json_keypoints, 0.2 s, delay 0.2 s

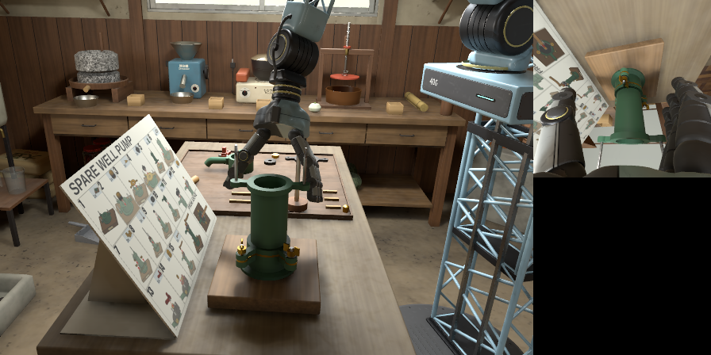R 660 175 1038, 22 36 -91, -86 51 0, 152, tips 0 -93 176, 30 91 178, 0 90 178, -30 90 178. Base. Camera 859 985 1392, -21 -90 -37, -98 21 2
{"arm": {"points": [634.4, 131.5, 1147.0, 734.5, 131.5, 1038.3, 586.1, 219.1, 1038.2], "thumb": [0.0, -92.7, 176.1], "index": [30.3, 90.8, 178.3], "middle": [0.0, 90.1, 178.3], "ring": [-30.3, 90.0, 178.1]}, "base": [0.0, 0.0, 0.000]}

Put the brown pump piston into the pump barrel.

{"arm": {"points": [639.2, 140.6, 1211.1, 734.1, 132.3, 1098.3, 585.7, 219.8, 1098.5], "thumb": [0.0, -92.9, 176.1], "index": [30.3, 90.7, 178.4], "middle": [0.0, 90.2, 178.3], "ring": [-30.3, 90.4, 177.7]}}
